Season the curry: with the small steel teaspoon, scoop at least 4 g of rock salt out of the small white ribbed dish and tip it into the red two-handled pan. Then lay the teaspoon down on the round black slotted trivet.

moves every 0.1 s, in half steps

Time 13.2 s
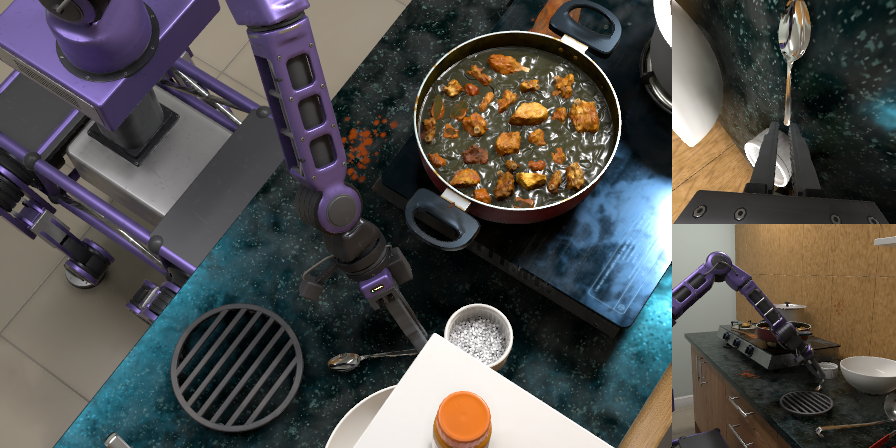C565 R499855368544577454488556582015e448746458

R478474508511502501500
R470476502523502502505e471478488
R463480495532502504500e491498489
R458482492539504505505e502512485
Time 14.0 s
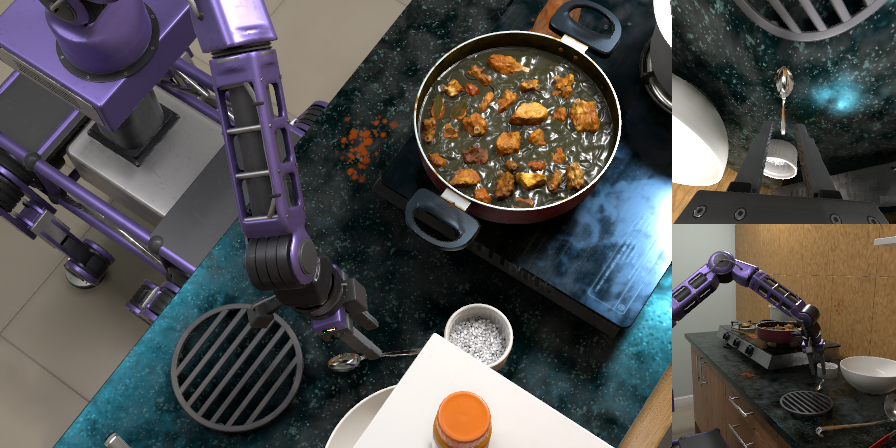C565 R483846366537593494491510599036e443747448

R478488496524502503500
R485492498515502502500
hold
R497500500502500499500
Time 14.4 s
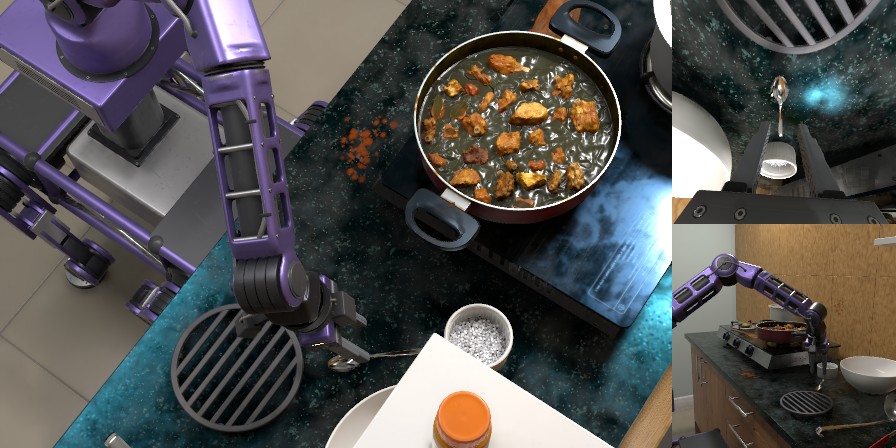C565 R480844366536593503493500600036e442749443

R500500500
hold
hold
hold
R507514499500496503497
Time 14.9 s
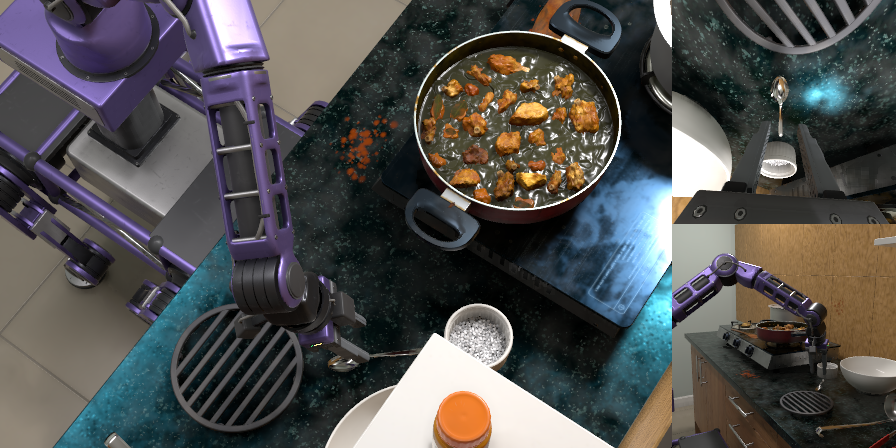C565 R480844366536593503492500600036e441749443

R516530497500492503500
R523546496500490506496
R524550495498490507500
R523546496500490506500e524540487
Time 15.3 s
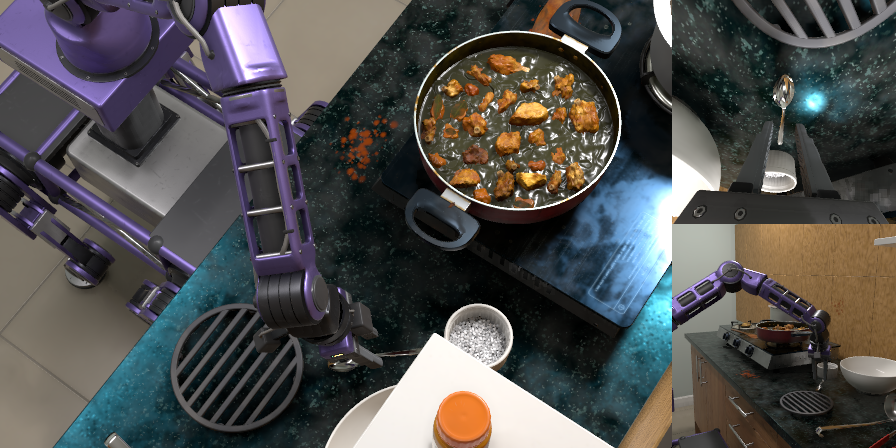C565 R484853365532595505485500599029e445756440

R514532495500492503500
R509516498
hold
R500500500500500500497
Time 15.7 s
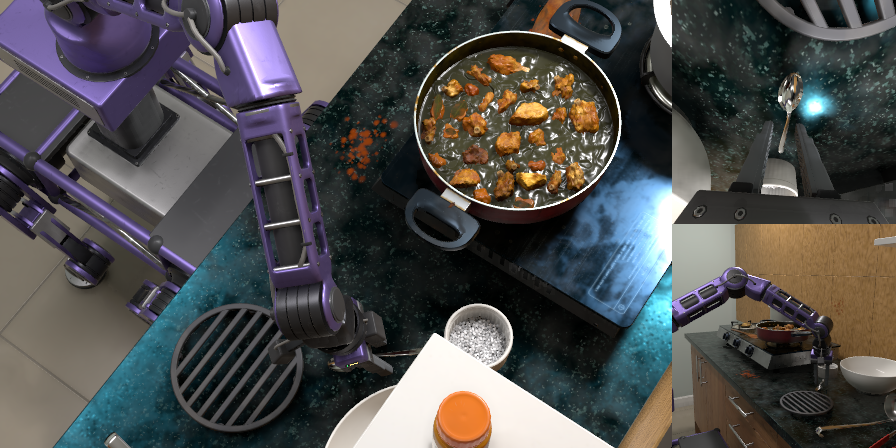C565 R486857364530595506482500598029e447760438

R500500500500500500497
hold
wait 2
R498502501
R498506501
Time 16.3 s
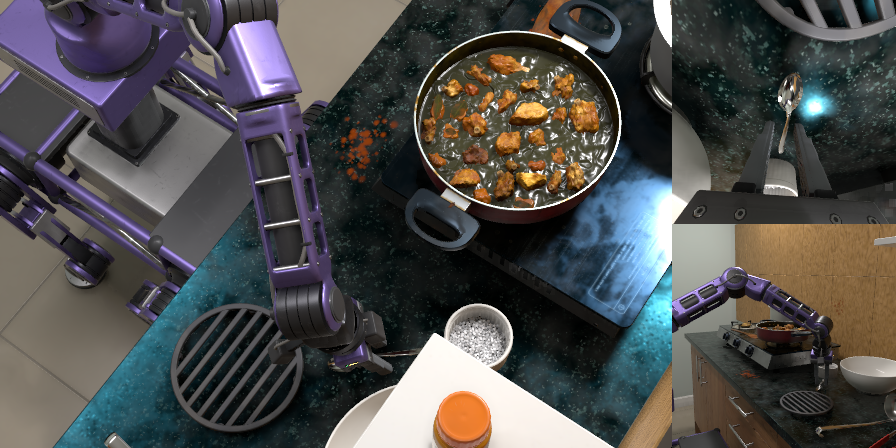C565 R486858364530595506482500598026e447760438

R500508503
R500510500498500501500
R500508500
R500500500500500500500
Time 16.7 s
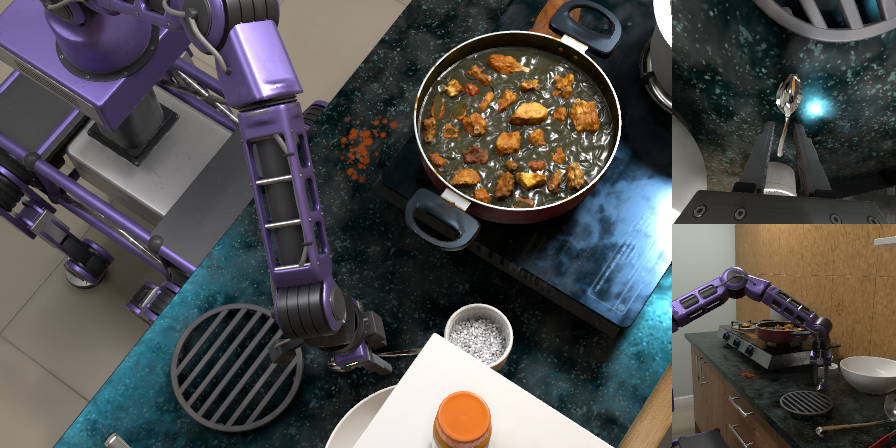C565 R486859364530595505482500598026e448760439

hold
hold
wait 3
R500500500500500500474
hold
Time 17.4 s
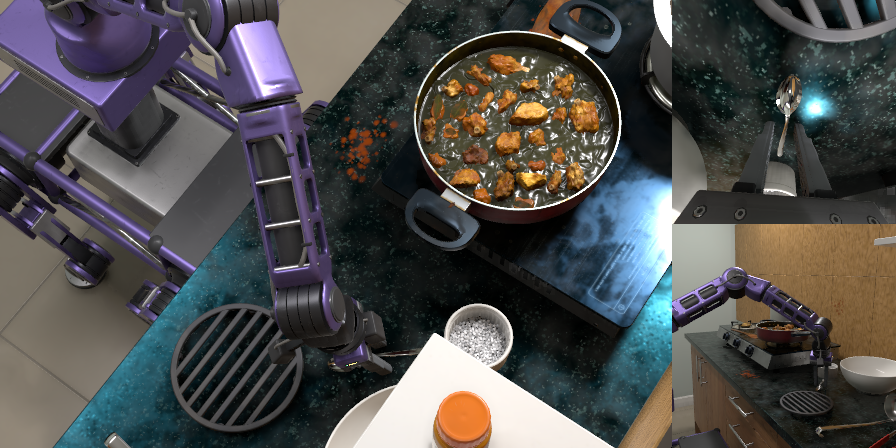C565 R486859365530595506482500598020e447760438

hold
hold
hold
hold
R500498500510500502500
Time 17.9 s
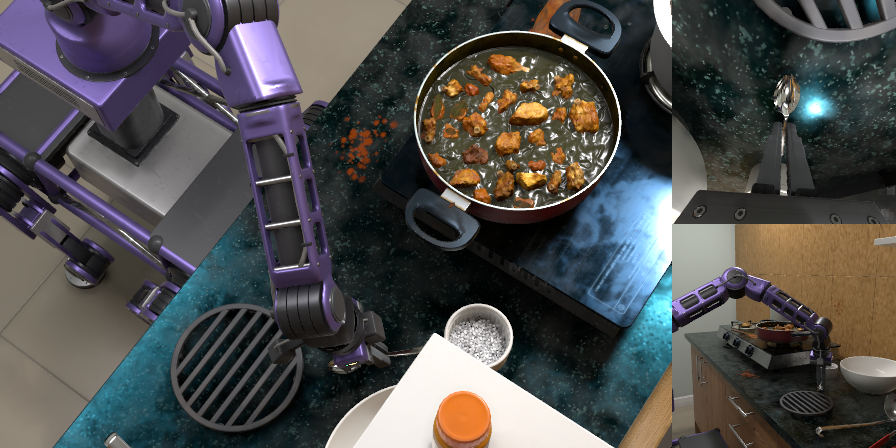C565 R486859365530595506482500598005e447760438

R501496502520500504500
R500498500525500505500
R498498501524500503510
R498500501515500502509
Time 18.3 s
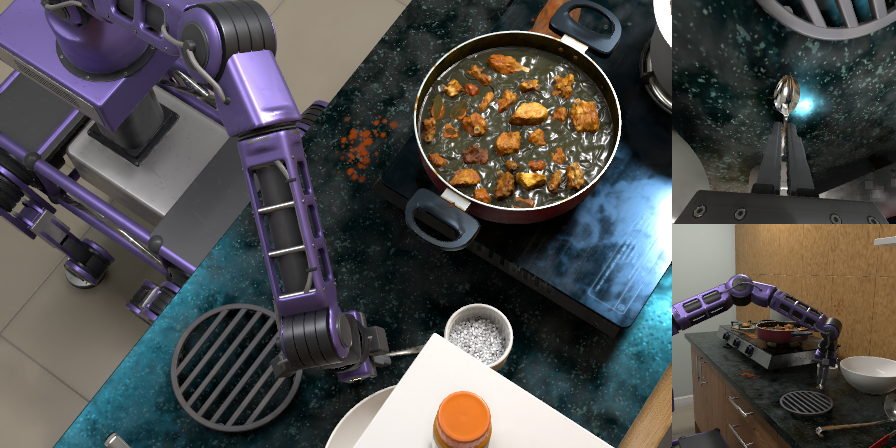C565 R486858365527594521482483597009e446768431

hold
hold
R499500498499500498500
R499500498489500496500
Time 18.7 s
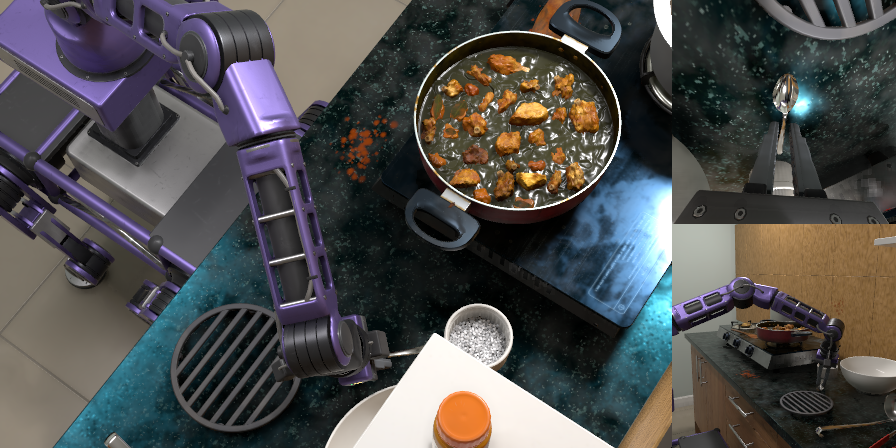C565 R486858365527594523482481597014e445769430

R502500499479500497500
R502500499475500495500
R499500498478500496500
R499498498486500499500
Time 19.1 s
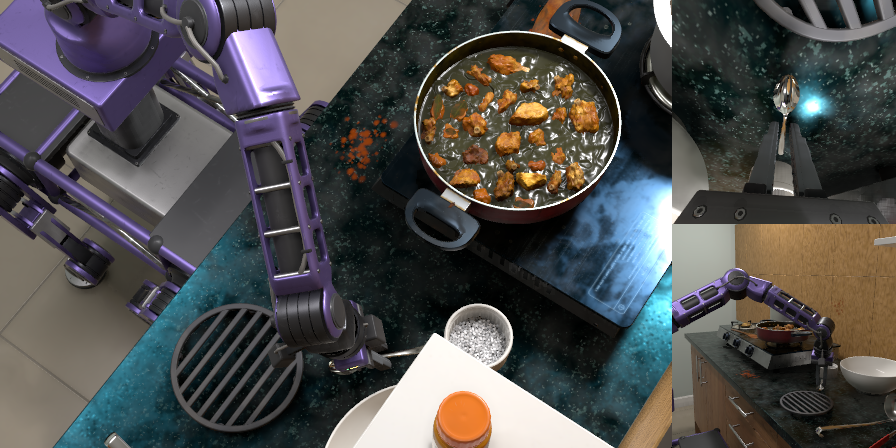C565 R486858365530595508482498598014e447761437

R500500500494500500500
hold
hold
hold
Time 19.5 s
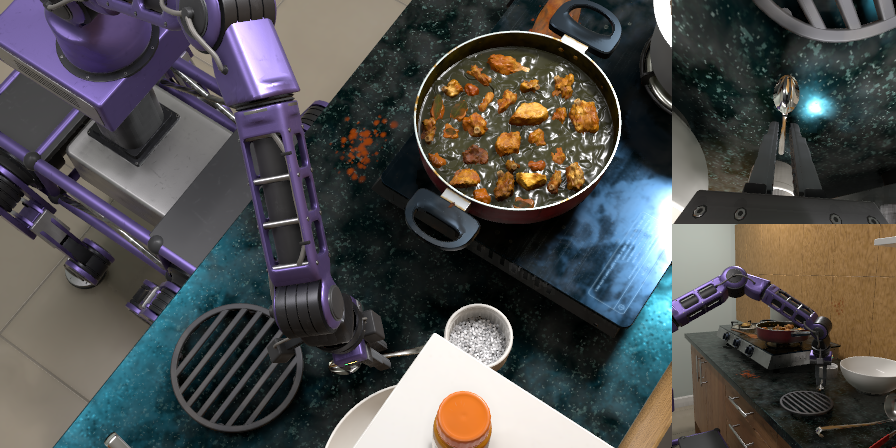C565 R486858365530595505482500598014e447759438

R500502500500498500500
R500506500500496500500
R500508500
R500506500
R500500500
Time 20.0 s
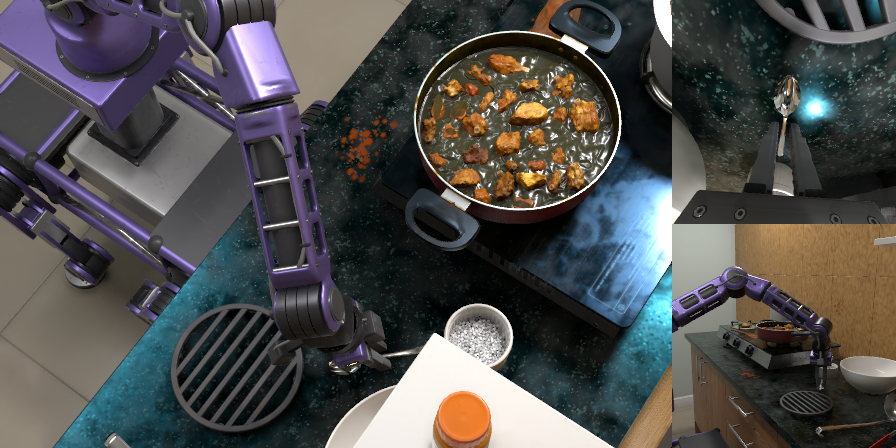C565 R486859365530595506480501598014e447760438

hold
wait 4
R500500500500500500486
hold
hold
